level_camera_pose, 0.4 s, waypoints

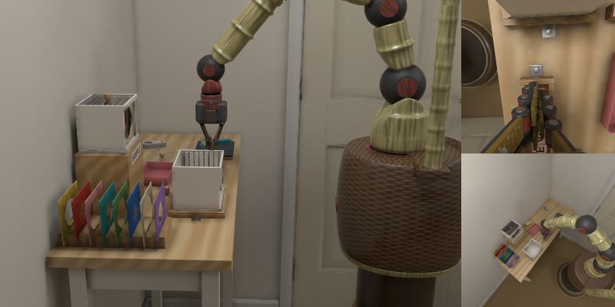R -53 521 1686, 1 100 0, -100 1 4, 0. Camera 594, 0 29 96, 100 -1 0
R487630671501600500400501504000

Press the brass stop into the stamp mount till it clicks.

R487632671501600498400501504000
